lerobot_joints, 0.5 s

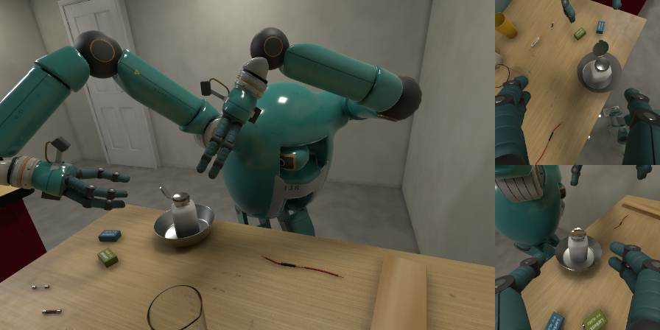R joints 26 140 -80 88 15 111 111, 194 -499 152, 7 90 -42, 100 -7 1, 87, tips 0 -53 145, 12 51 147, -12 51 147. L joints 127 5 -49 84 -90 78 -92, 279 -314 206, -8 -57 -82, -94 31 -13, 126, tips 0 75 145, 12 -74 146, -12 -74 146. Torso joints 408. Camera 765 -428 389, -86 34 -38, 39 92 -8
{"right_j1.pos": 26.4, "right_j2.pos": 139.7, "right_j3.pos": -79.8, "right_j4.pos": 88.5, "right_j5.pos": 14.7, "right_j6.pos": 111.4, "right_j7.pos": 111.4, "right_grip.pos": 69, "right_thumb_x.pos": 0.0, "right_thumb_y.pos": -52.5, "right_thumb_z.pos": 145.3, "right_index_x.pos": 11.5, "right_index_y.pos": 51.4, "right_index_z.pos": 146.5, "right_middle_x.pos": -11.5, "right_middle_y.pos": 51.3, "right_middle_z.pos": 146.6, "left_j1.pos": 127.2, "left_j2.pos": 4.9, "left_j3.pos": -49.5, "left_j4.pos": 84.0, "left_j5.pos": -89.9, "left_j6.pos": 78.3, "left_j7.pos": -91.6, "left_grip.pos": 100, "left_thumb_x.pos": 0.0, "left_thumb_y.pos": 74.8, "left_thumb_z.pos": 145.3, "left_index_x.pos": 11.5, "left_index_y.pos": -74.2, "left_index_z.pos": 146.4, "left_middle_x.pos": -11.5, "left_middle_y.pos": -74.1, "left_middle_z.pos": 146.3, "t1.pos": 408.1}

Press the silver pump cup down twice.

{"done": true}
